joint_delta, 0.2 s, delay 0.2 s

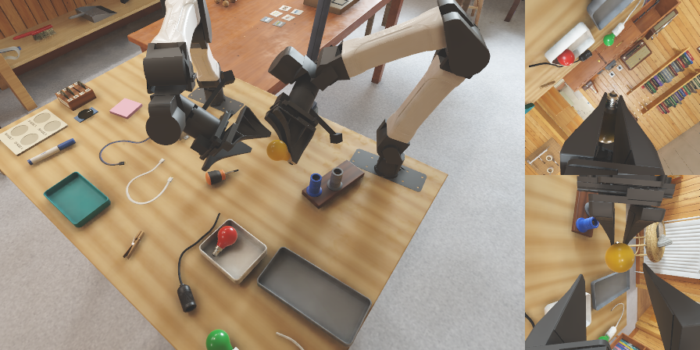R joints 34 32 60 70 39 28, 328 56 212, -28 75 -60, -11 59 80, 75. L joints 69 -16 133 25 158 -4, 295 132 167, 95 11 -30, 17 62 76, 16. Camera 733 351 696, -53 -37 -77, -54 84 -3

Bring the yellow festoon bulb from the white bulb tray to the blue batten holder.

R528523482480509530500 L500500500500500500495
